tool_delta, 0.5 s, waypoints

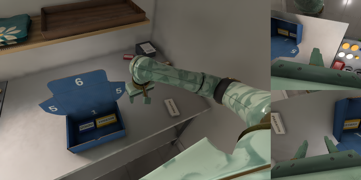R 13 502 354, -6 99 12, -89 0 -45, 56. L -430 366 129, 12 99 10, -93 15 -35, 0. Base. Camera 622, 0 78 63, 100 0 0

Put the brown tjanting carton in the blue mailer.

R474381520512498571500 L500500500500500500501 B500500500
